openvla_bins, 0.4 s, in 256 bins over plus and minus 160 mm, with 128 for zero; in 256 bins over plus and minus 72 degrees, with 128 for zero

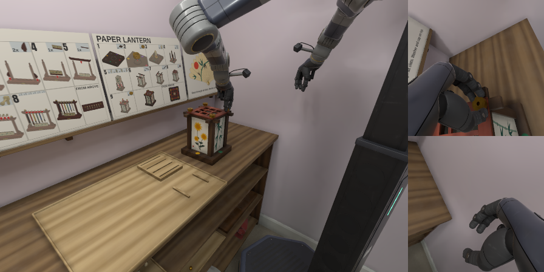R 451 -226 938, -3 91 42, 3 -42 91, 34, tips 15 23 125, 24 71 126, 6 71 125, -10 40 67, -21 39 60. L 107 -132 939, -3 91 41, -34 37 -86, 17, tips 16 -29 124, 24 -60 125, 6 -61 125, -10 -40 59, -21 -40 54. Base. Camera 498, 3 -91 -41

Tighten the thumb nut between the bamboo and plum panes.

128 128 128 128 128 128 90 128 128 128 128 128 128 128 128 128 128 128 128 128 128 128 128 128 128 126 176 150 4 128 125 127 127 130 128 128 129 128 128 127 127 127 127 126 128 128 128
